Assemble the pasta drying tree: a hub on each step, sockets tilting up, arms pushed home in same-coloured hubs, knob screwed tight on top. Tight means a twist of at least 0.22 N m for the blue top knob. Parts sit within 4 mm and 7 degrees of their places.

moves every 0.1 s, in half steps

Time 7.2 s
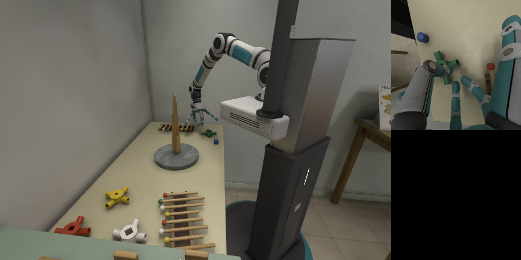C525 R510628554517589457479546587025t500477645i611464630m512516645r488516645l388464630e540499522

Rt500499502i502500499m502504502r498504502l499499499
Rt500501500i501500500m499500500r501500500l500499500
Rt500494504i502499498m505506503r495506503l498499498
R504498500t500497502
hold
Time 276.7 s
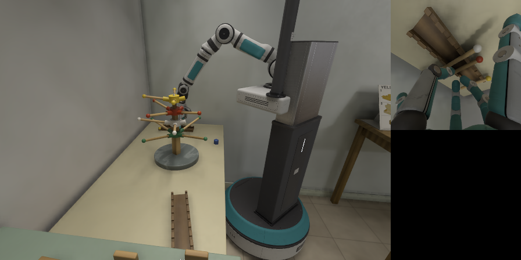C525 R468627571480596518403478511017t500483646i612464630m510514647r490514646l387464629e543487542

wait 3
R503498498
R502498496
R502496496
hold
hold
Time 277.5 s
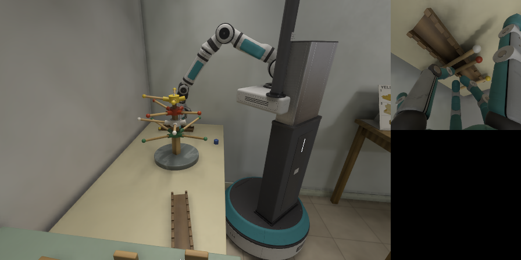C525 R468627570480596518403478511017t500483646i612464630m510514647r490514646l387464629e543487542

hold
R503506501
R503514501
R502528499
R502540499
R503542501
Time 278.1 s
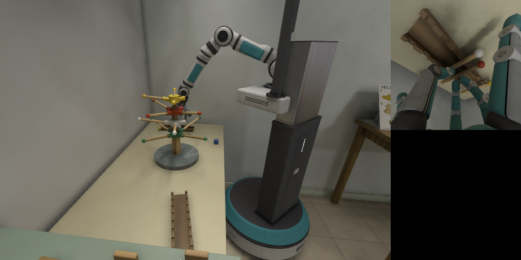C525 R468633570480596518403478511017t500483646i612464630m510514647r490514646l387464629e541491542

R503536501
R502526499
R502516499t500501500i501500499m499499500r501499500
Rt500505500m497496500r503496500
hold
